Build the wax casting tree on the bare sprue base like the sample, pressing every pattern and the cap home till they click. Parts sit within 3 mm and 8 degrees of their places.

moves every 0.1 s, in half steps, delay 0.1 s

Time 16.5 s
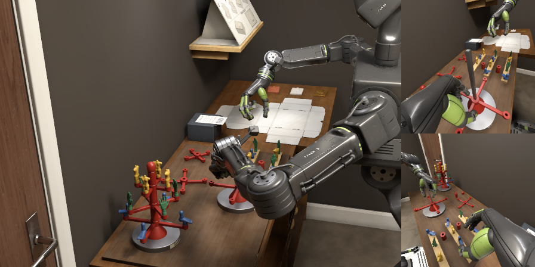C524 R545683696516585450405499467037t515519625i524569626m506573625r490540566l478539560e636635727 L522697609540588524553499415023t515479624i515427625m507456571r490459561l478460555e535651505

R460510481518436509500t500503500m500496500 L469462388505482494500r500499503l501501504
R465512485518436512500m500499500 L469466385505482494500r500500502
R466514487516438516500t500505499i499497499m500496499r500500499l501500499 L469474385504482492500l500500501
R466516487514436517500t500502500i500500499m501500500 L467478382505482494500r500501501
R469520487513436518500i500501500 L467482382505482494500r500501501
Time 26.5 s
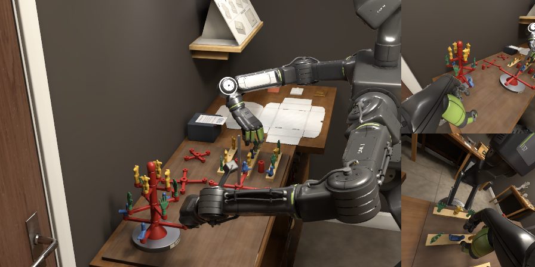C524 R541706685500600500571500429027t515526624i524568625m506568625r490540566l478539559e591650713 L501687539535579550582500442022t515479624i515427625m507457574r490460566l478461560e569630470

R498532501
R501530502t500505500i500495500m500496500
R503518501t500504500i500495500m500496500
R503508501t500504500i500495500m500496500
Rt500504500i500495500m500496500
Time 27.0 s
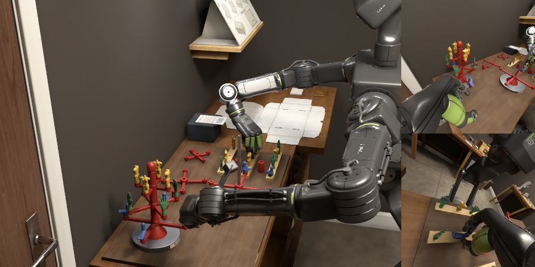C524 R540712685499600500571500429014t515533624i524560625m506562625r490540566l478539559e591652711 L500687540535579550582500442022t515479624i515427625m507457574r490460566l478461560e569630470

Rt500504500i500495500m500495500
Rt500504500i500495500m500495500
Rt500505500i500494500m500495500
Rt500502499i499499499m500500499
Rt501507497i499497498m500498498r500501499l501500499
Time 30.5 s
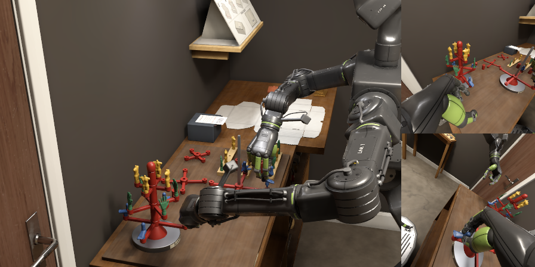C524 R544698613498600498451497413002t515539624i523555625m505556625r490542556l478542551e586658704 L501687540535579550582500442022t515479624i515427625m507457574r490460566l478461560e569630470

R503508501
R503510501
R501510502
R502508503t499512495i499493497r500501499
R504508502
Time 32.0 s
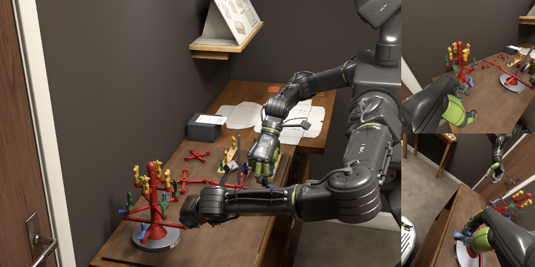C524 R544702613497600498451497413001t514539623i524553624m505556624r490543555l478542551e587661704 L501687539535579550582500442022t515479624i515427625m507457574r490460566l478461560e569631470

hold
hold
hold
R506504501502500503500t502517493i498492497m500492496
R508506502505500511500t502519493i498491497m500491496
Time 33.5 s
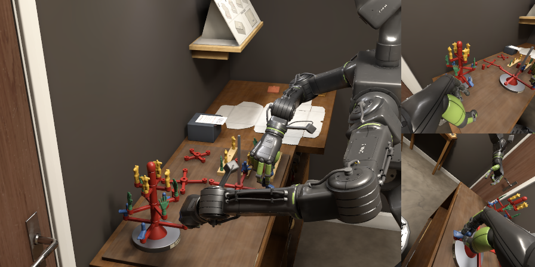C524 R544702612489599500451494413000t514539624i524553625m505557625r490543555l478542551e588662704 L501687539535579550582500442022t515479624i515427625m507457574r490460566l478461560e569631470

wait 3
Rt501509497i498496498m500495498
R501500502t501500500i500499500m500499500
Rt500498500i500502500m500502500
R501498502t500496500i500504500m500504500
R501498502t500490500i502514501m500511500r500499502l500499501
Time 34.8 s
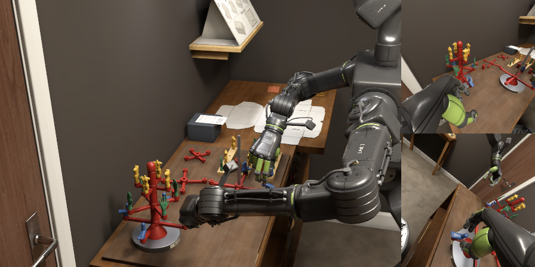C524 R544698613489599500451494413027t515527624i524569625m506568625r490541560l478540555e587660705 L501687539535579550582500442022t515479624i515427625m507457574r490460566l478461560e569630470

R521468576501484494500r500500504l500500502
R525498597500480493500
R527518603500480493500
R526528601502480492500l500499501
R526540591502480492500
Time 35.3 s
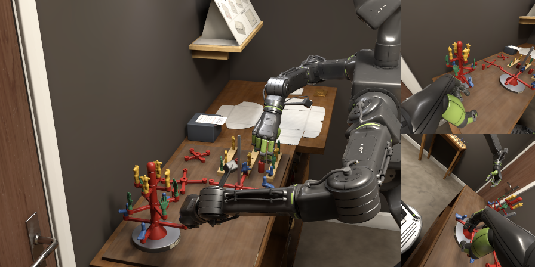C524 R550693634494600499464497407026t515526624i523568625m506568625r490540566l478540559e602649718 L501687540535579550582500442022t515479624i515427625m507457574r490460566l478461560e569630470

R522550577503482493500
R514550549502488496500l501500500
R506544523501494497500
R503526508
R503508501
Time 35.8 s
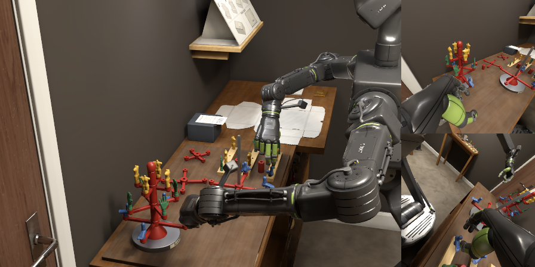C524 R554705651500600500477500403026t515526624i523568625m506568625r490540566l479539559e614649722 L501687540535579550582500442022t515479624i515427625m507457574r490460566l478461560e569630470

hold
hold
hold
hold
R501516502502498499500t500504500i500496500m500496500
R503530501
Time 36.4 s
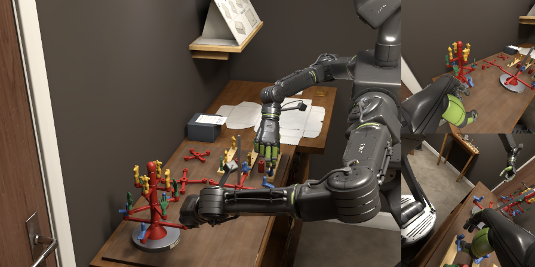C524 R554706651500600500477500403026t515526624i523568625m506568625r490540566l479539559e614650722 L501687540535579550582500442022t515479624i515427625m507457574r490460566l478461560e569630470

R503528501i500496500m500496500
R502520503t500503500i500496500m500496500
Ri500496500m500496500
R503502501t500503500i500496500m500496500
Rt500503500i500496500m500496500
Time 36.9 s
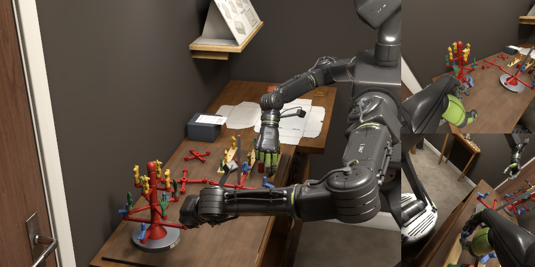C524 R554713651501600501478501402015t515532624i523561625m506561625r490540566l479539559e614652721 L501687540535579550582500442022t515479624i515427625m507457574r490460566l478461560e569630470

R503498501t500503500i500496500m500496500
Rt500503500i500495500m500496500
Rt500503500i500495500m500496500
Rt500501500i500495500m500496500
Ri500499500m499500500
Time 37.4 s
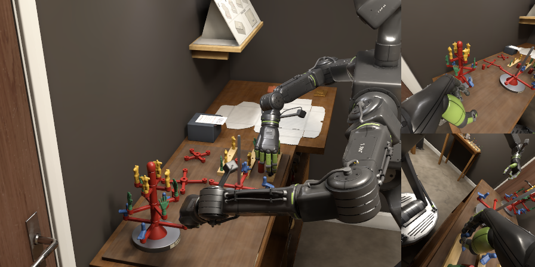C524 R554713651501600501478501402006t515535624i524555626m506555625r490540566l479539559e614652721 L501687539535579550582500442022t515479624i515427625m507457574r490460566l478461560e569630470

Rt500506498i499497498m500498498r500500499
Rt501513496i499495497m500496497r500500497l500500498
Rt501515495i498493497m500494497
Rr500500497l501500497
Rm499493497r500500497
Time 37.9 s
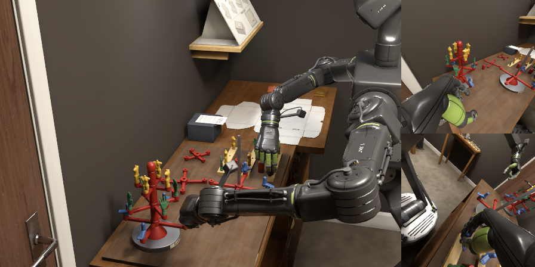C524 R554713651501600501478501402003t515537624i524554625m506555625r490540564l479539558e614652721 L501687540535579550582500442022t515479624i515427625m507457574r490460566l478461560e569630470

Rr500500497l501501498
Rr500500497l500500498
hold
Rm500494497r500501497l500500498
R501494502
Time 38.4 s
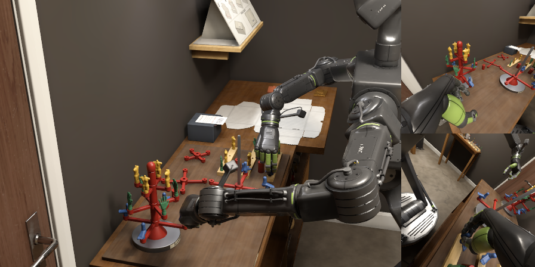C524 R554713651501600500478501402002t515537624i523554625m506554625r491540559l479539554e614652721 L501687540535579550582500442022t515479624i515427625m507457574r490460566l478461560e569630470

R498476501500498500500
R492456503500492500500r499501498l500501499
R462444509500482500500e457480494
R429440513500470500500
R405448510500462500500r500502499l500501499
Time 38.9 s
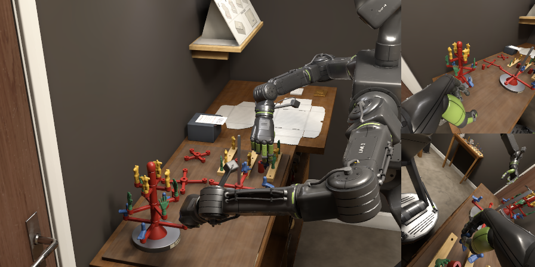C524 R548703652500600501488501401002t515537624i523554625m506554625r490542556l479541552e609649721 L501687540535579550582500442022t515479624i515427625m507457574r490460566l478461560e569630470

R395460500500458500500
R395468482500456500500
R401472462502454499500
R413480441503456501500
R424486421501456502500
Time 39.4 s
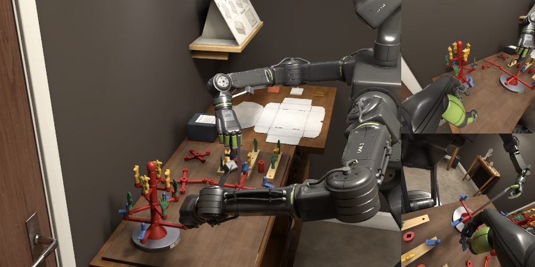C524 R520693647501600500529500404002t515537624i523554625m506554625r490543556l478541551e578648703 L500687540536579550582500442022t515479624i515427625m507457574r490460566l478461560e569630470

R440496413501460502500e410476373
R453504411501464502500
R470516436501474502500
R488526465501484502500
R498518489499492503500
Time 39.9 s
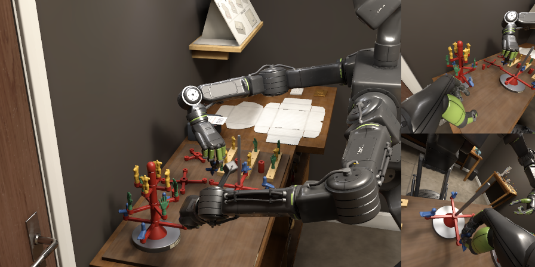C524 R506695626501600501558500419002t515537624i523554625m506554625r490543556l478541551e557643670 L500687539536579550582500442022t515479624i515427625m507457574r490460566l478461560e569630470

R502504499
hold
hold
hold
hold
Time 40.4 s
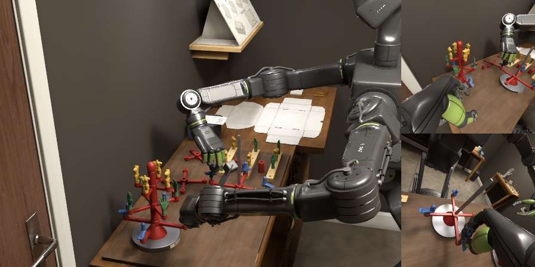C524 R505697625500600500560500420002t515537624i523554625m506554625r490543556l478541551e556644667 L501687540535579550582500442022t515479624i515427625m507457574r490460566l478461560e569630470

hold
hold
hold
R507498503495506503500
R509498506487516509500
R508500509485518510500
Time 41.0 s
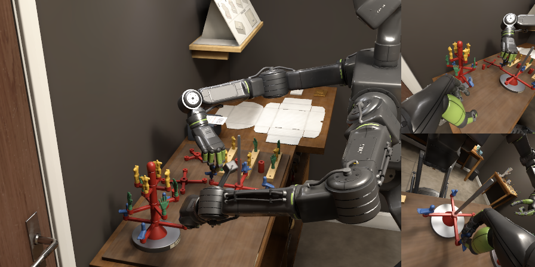C524 R505697625498600498557499418002t515537624i523554625m506554625r490543556l478541551e557644669 L500687539535579550582500442022t515479624i515427625m507457574r490460566l478461560e569630470

R506502505
R504506499
R502510499
R502510499
R502508499
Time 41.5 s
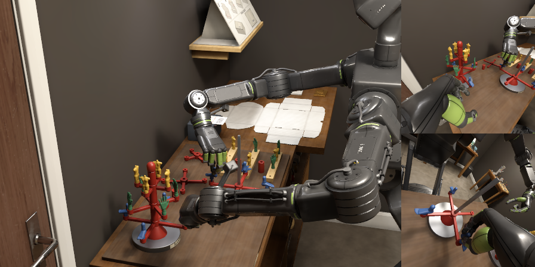C524 R506699625494600493552497415002t515537624i523554625m506554625r490543556l478541551e560648676 L500687539535579550582500442022t515479624i515427625m507457574r490460566l478461560e569630470

R503508501
R504510502
R503510501
R503510501
R504512502
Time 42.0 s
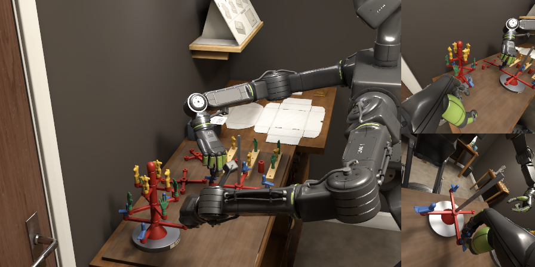C524 R506701625494600493552497415002t515537624i523554625m506554624r490543556l478541551e560649675 L501687540535579550582500442022t515479624i515427625m507457574r490460566l478461560e569630470

R504516502
R504520502500500500500
R502522503
R501498502500500500500
R502498503
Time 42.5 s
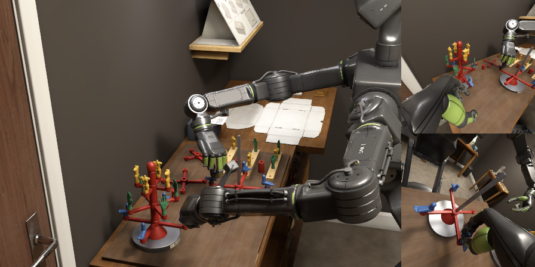C524 R506702625494599492552496415002t515537623i523554625m506555624r490543556l478541551e560650674 L501687539535579550582500442022t515479624i515427625m507457574r490460566l478461560e569630470

hold
hold
hold
hold
Rt502514495i499493497m500493497
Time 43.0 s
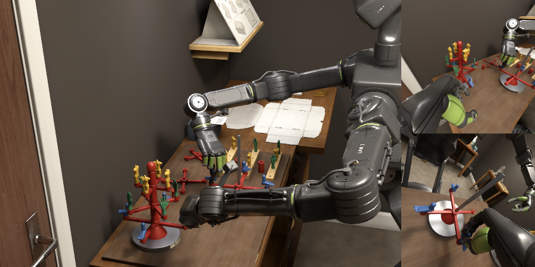C524 R505701625494599492553496415002t515537623i523554625m506555624r490543556l478541551e561650675 L501687539535579550582500442022t515479624i515427625m507457574r490460566l478461560e569630470

R502506503498500494500t502518493i498491496m500491496
R502508506495500489500
R502512506496500491500
R503516505m499490495
R505520504
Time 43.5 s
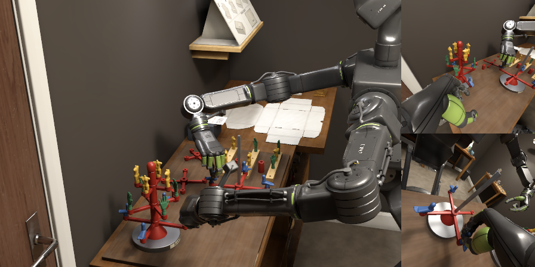C524 R505702625499599489552491415001t515538623i524554625m506555624r490543556l478541551e559650672 L501687539535579550582500442022t515479624i515427625m507457574r490460566l478461560e569630470

R505524504
R505528504
R505532504t503518493m500491496
R505536504
R502498503502500499500
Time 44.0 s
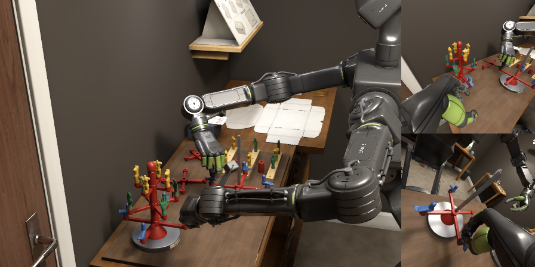C524 R505702625498599488552491415001t514538623i523553625m506555624r490543556l478541551e559650671 L501687539535579550582500442022t515479624i515427625m507457574r490460566l478461560e569630470

hold
hold
hold
hold
hold
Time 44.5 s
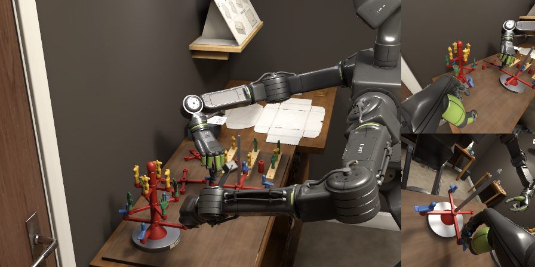C524 R505702625499599489552491415001t515538623i523554625m506555624r490543556l478541551e559650671 L501687540535579550582500442022t515479624i515427625m507457574r490460566l478461560e569630470

R507502503502500499500t501509497i499495498m500495498
R507500503t500501500i500500501m500499500
Rt500498500i500502500m500502500
R505498504t500497500i500504500m500505500
R504498502t500491500i501514500m500511500r500499502l500499501
R504492502t501489500i500513500m500512500r500496503l500499504
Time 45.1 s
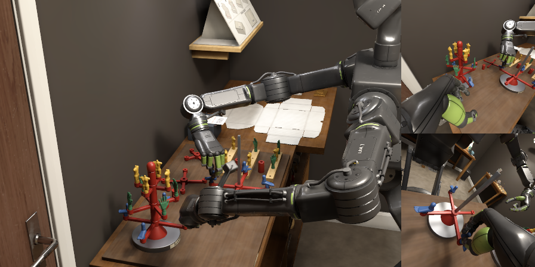C524 R505702625499599490552491415006t514535623i524555625m506557624r490543556l478541551e559650672 L501687539535579550582500442022t515479624i515427625m507457574r490460566l478461560e569630470

R503476501t501493501i500508500m500507501r500499505l500499503
R503458505r500499503l501499505
R518446522502496499500r500501505l501499504
R535446544502492499500l501499504
R553468566503488498500l500500502e529488567
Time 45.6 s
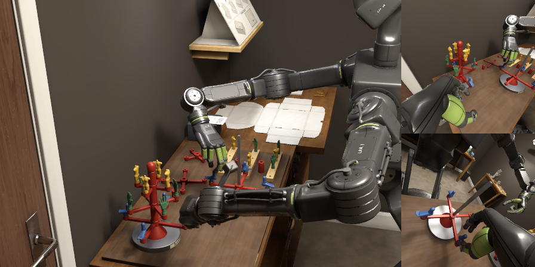C524 R507694627500600490553492416027t515526624i524567625m506568625r490541562l479539557e560647675 L500687539535579550582500442022t515479624i515427625m507457574r490460566l478461560e569630470

R566498581505486497500r500500502l500500501
R571518585505484497500l500500501
R570530583506484498500r500499501
R564540575506484498500r500499501
R559550564505486497500
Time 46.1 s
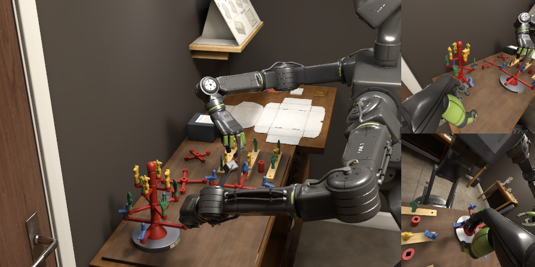C524 R523694648502600495564495423027t515526624i524567625m506568625r490541565l478539560e571649695 L501687540535579550582500442022t515479624i515427625m507457574r490460566l478461560e569630470

R538552542503490498500
R518544519
R507526507
hold
hold
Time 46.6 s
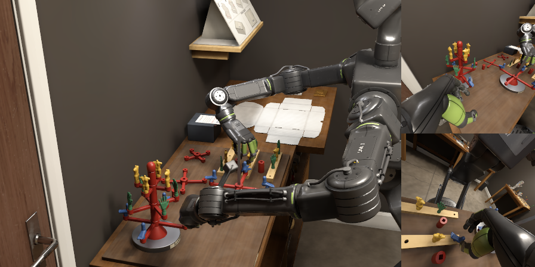C524 R532706658504600498569496428027t515526624i524567625m506568625r490540566l478539560e578654700 L500687539535579550582500442022t515479624i515427625m507457574r490460566l478461560e569630470

hold
R499514498501500504500t500505500i500496500m500495500e497498499
R496530498501500509500
R499528498t500505500i500496500m500495500
R502520499t500504500i500496500m500495500
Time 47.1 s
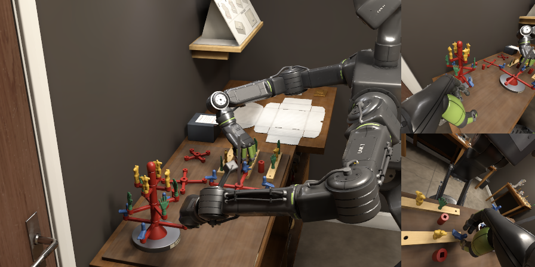C524 R531710658500600498569499428019t515530624i524564625m506563626r490540566l478539560e578654700 L501687540535579550582500442022t515479624i515427625m507457574r490460566l478461560e569630470

Rt500504500i500496500m500495500
Rt500505500i500496500m500494500
R503498501t500505500i500495500m500494500
Rt500505500i500495500m500494500
Rt500505500i500495500m500494500
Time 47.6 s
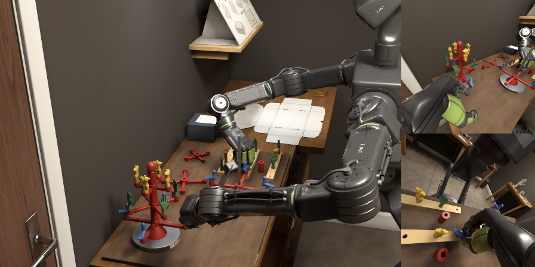C524 R531712657500600498569499428005t515536625i524558625m506555626r490540566l478539560e579655700 L501687539535579550582500442022t515479624i515427625m507457574r490460566l478461560e569630470

Rt500500499m500500499
Rt500510496i499497498m500496497r500500499l500500499
Rt501518493i498494497m500493495r500500497l501500497
Rt502520493i498493497m500491496
Rt501515495m499493497r500500497l501501497
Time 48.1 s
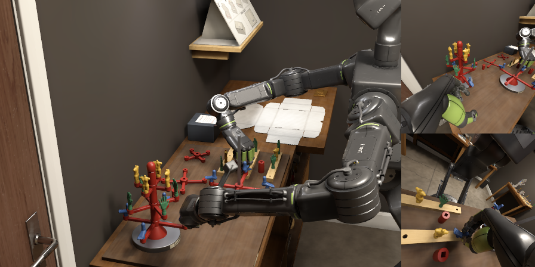C524 R531712657500600498569499428001t515538624i524556625m506554625r490540564l479539558e579655700 L501687539535579550582500442022t515479624i515427625m507457574r490460566l478461560e569630470

R503494501m499492496r500500497l501500497
R498472501500506500500t501514495r500500497l500500498
R490448500500516500500r500500497l500500498
R464434491500538500500
R435430479500558500500m500493497r500501497l500501498
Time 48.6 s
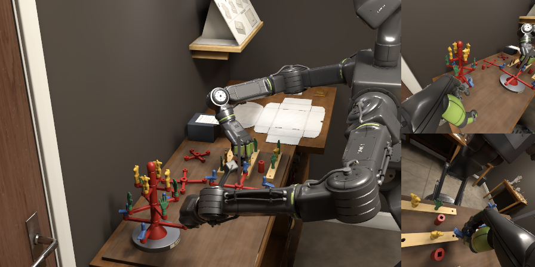C524 R529705657500600499562499422001t516539624i524556625m506553625r491540559l479540554e579653701 L501687540535579550582500442022t515479624i515427625m507457574r490460566l478461560e569630470

R419440471500566500500
R417454468500568500500i498491497l500501498e471476479
R420464465500570500500t501517493i498490496m499492495r499501499e475478481
R427470461500570500500t501519493i497489496m499491495l500501499
R437476454500570500500t501520492m499490495r499501499
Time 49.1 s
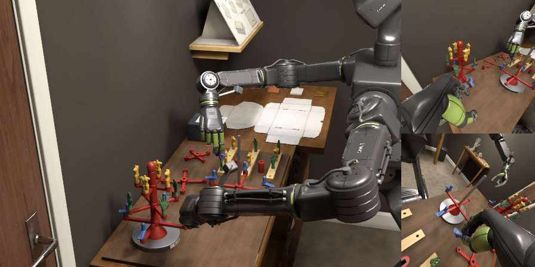C524 R507692648501600499503499400000t516539624i525556625m506553625r490541557l478541552e572647697 L500687539535579550582500442022t515479624i515427625m507457574r490460566l478461560e569630470

R445476448501570502500r500502499
R460480442501568502500t501519492i497488495
R476482437501570502500e491482497
R495488433500568500500e494484499
R513492430500566500500e492494491
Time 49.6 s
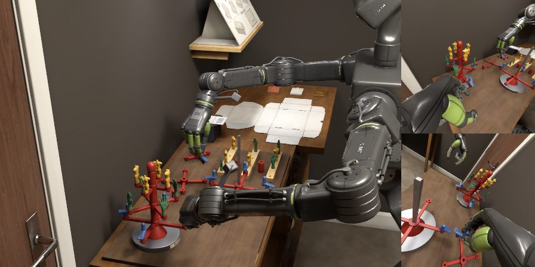C524 R495686632502600500441501419000t516539624i523557626m506552625r490543556l478542551e569644694 L501687539536579550582500442022t515479624i515427625m507457574r490460566l478461560e569630470

R528494432500566500500e490500485
R538496432500566500500e484500477
R550500431500566500500
R560506429500568500500
R568514429499570498500
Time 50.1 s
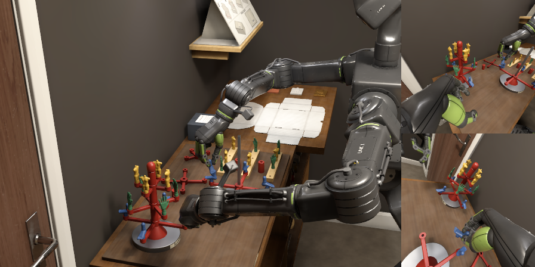C524 R504686613502600500405502469000t516540624i523557626m506552625r490543556l478542551e566643689 L501687539535579550582500442022t515479624i515427625m507457574r490460566l478461560e569630470

R570524432499570498500m500492496
R555534450502556499500
R534540472502538499500e490528446
R516530491499520498500e496514473
R507512500
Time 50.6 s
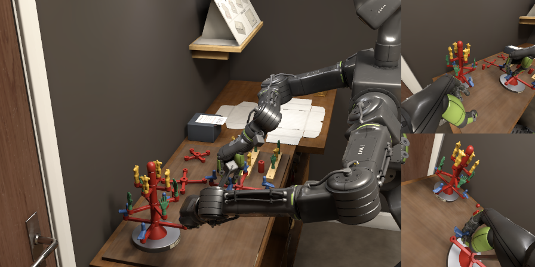C524 R518695599502600499402502518000t517539624i523557626m507552625r490543556l478542551e560651671 L501687539535579550582500442022t515479624i515427625m507457574r490460566l478461560e569630470

R504502502t499518493i498487495
hold
hold
R506500501506488508500
R513502501509474520500
